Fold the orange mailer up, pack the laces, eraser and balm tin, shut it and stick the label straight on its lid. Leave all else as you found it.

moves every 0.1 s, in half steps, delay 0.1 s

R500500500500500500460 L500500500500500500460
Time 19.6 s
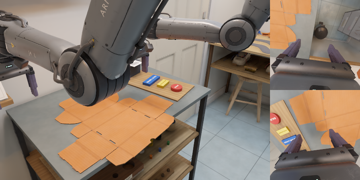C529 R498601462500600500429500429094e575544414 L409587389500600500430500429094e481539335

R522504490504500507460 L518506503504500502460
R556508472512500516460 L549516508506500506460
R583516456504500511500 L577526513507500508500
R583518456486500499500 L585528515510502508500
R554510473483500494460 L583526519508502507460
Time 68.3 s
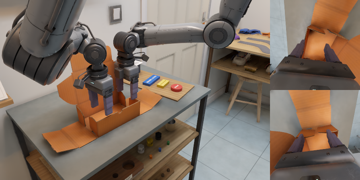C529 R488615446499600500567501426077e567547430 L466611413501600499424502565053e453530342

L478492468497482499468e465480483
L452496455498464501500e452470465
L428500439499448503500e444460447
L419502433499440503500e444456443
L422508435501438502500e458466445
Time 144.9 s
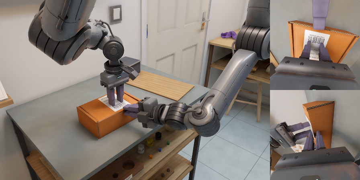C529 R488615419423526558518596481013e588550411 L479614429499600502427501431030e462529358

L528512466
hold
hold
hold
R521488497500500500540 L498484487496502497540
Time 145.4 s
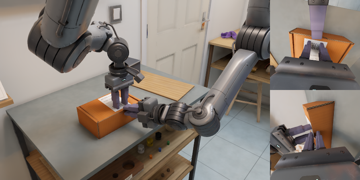C529 R488615419423526558518596481013e588550411 L483614425499600502427500431030e463532354

R546474494500500500540 L489456481498502496540e479490493
R563460507500500500540e578488524 L465448473504500494540e441474470
R564444531501500502540e599478530 L439458456508500489540e412460442
R566436541501500502540e599472544 L424464443510500489532e403448422
R567436543500500500540e591466545 L422464440509500487500e408440415
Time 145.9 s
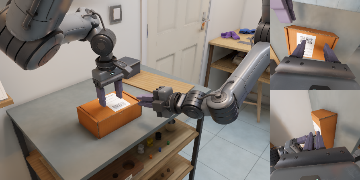C529 R504602424423526558518596481012e609546419 L471603415506600507427509432077e446524342

R561444539500500500540e581464534 L422466440509500487500e418432413
R551452531501500502540 L423468442512500488500e435436411
R528472517501500502540 L432470446510500489500e459454415
R509492505501500502540 L444476458508500489500e479470433
R500500500501500502535 L469488477
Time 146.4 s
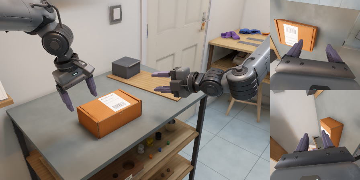C529 R515592431422526557518596481052e622539426 L453595401516598515428522434080e431511322

L489496492
L503500501
hold
hold
hold
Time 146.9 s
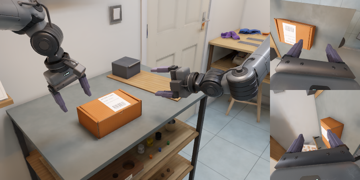C529 R515592431422525558518597481080e622539426 L451594400517597517429524434080e430509317

hold
hold
hold
hold
hold
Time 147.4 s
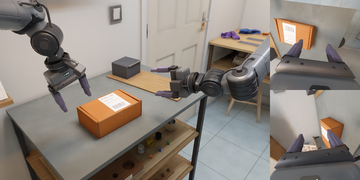C529 R515592431422525558518597481080e622539426 L451594400517597516429524434080e430509317

hold
hold
hold
hold
hold
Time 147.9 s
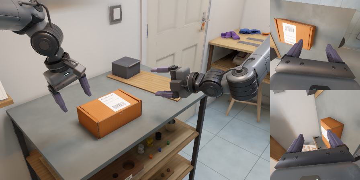C529 R515592431422525558518597481080e622539426 L451594400517597516429524434080e430509317

done
